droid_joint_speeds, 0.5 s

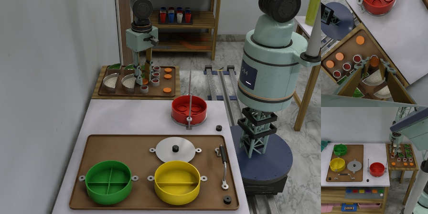R joints 8 39 123 1 18 -119, 658 -93 81, 0 0 -100, 94 34 0, 37. Torso joints 149. Base. Camera 1088 1148 867, -31 -75 -59, -92 38 0

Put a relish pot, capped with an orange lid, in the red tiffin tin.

[0.00, 0.04, 0.01, 0.00, -0.05, 0.00, 0.84, 0.000, 0.000, 0.000, 0.000]
